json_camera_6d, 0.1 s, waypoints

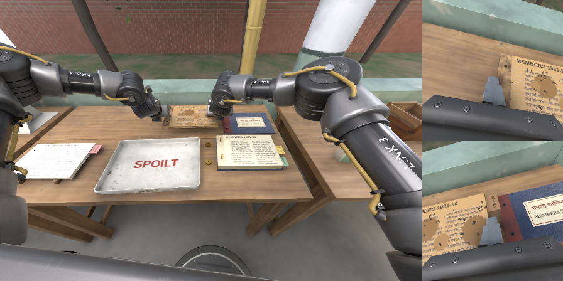R 39 -135 707, 1 -4 100, 100 -2 -1, 0. L -238 -131 704, -3 -4 100, 100 -1 3, 0. Base. Head 6 46. Camera 501, 0 -70 -72
{"right": {"position": [0.039, -0.135, 0.707], "rotation": [-0.018, -0.999, -0.042, 1.000, -0.017, -0.015], "gripper": 0.000}, "left": {"position": [-0.238, -0.131, 0.704], "rotation": [-0.007, -0.999, -0.043, 0.999, -0.009, 0.034], "gripper": 0.000}, "base": [0.000, 0.000, 0.000], "head": [0.101, 0.799]}

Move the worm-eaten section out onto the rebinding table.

{"right": {"position": [-0.005, -0.130, 0.746], "rotation": [-0.016, -0.998, -0.056, 1.000, -0.017, 0.011], "gripper": 0.000}, "left": {"position": [-0.270, -0.128, 0.743], "rotation": [-0.016, -0.999, -0.045, 1.000, -0.017, 0.014], "gripper": 0.000}, "base": [0.000, 0.000, 0.000], "head": [0.095, 0.800]}
